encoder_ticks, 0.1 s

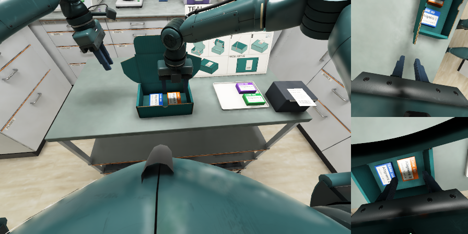R joints 109 11 -121 81 109 -66 61, 524 -42 956, 10 0 -99, 1 -100 0, 67. L joints 95 31 -86 64 99 -93 -56, 584 194 1042, 0 -17 -99, -100 -1 0, 26. Torso joints 400. Base. Head -5 52. Camera 104 -6 1321, 61 -5 -79, -9 -100 0
3289,2179,673,2966,3287,1303,2741,67,3132,2404,1074,2775,3176,990,1416,26,400,0,0,2048,1990,2639

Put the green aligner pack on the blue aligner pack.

3352,2262,666,3069,3299,1295,2709,68,3132,2403,1074,2774,3176,990,1416,26,401,0,0,2048,1991,2639
